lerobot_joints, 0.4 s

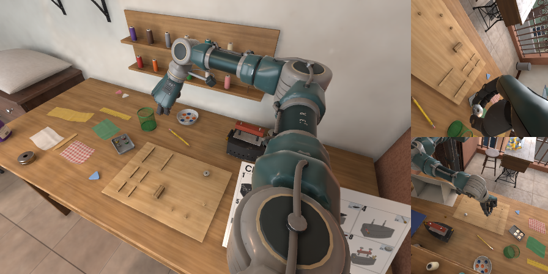R joints 90 86 -90 83 109 -68 -106, 506 -513 275, 44 -34 -83, 6 93 -35, 18, tips 15 30 124, 24 62 126, 6 64 125, -10 43 56, -22 42 51. Torso joints 780. Base. Head -60 45. Camera 94 -77 704, 36 -61 -71, -86 -51 0
{"j1.pos": 89.9, "j2.pos": 85.6, "j3.pos": -89.5, "j4.pos": 83.1, "j5.pos": 109.1, "j6.pos": -68.2, "j7.pos": -106.3, "grip.pos": 19, "thumb_x.pos": 15.1, "thumb_y.pos": 29.8, "thumb_z.pos": 123.8, "index_x.pos": 23.8, "index_y.pos": 61.7, "index_z.pos": 125.7, "middle_x.pos": 5.6, "middle_y.pos": 64.0, "middle_z.pos": 125.0, "ring_x.pos": -10.4, "ring_y.pos": 43.2, "ring_z.pos": 55.6, "little_x.pos": -21.9, "little_y.pos": 41.7, "little_z.pos": 50.8, "t1.pos": 780.2, "forward.pos": 0.0, "left.pos": 0.0, "turn_left.pos": 0.0, "pan.pos": -59.5, "tilt.pos": 44.6}

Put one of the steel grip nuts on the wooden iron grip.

{"j1.pos": 89.9, "j2.pos": 85.5, "j3.pos": -89.5, "j4.pos": 83.1, "j5.pos": 109.0, "j6.pos": -68.2, "j7.pos": -106.1, "grip.pos": 3, "thumb_x.pos": 16.0, "thumb_y.pos": 44.3, "thumb_z.pos": 119.2, "index_x.pos": 22.6, "index_y.pos": 53.7, "index_z.pos": 122.7, "middle_x.pos": 6.3, "middle_y.pos": 57.7, "middle_z.pos": 121.9, "ring_x.pos": -10.1, "ring_y.pos": 42.7, "ring_z.pos": 55.6, "little_x.pos": -21.3, "little_y.pos": 41.2, "little_z.pos": 51.6, "t1.pos": 780.2, "forward.pos": 10.6, "left.pos": 7.8, "turn_left.pos": -2.7, "pan.pos": -59.5, "tilt.pos": 44.7}
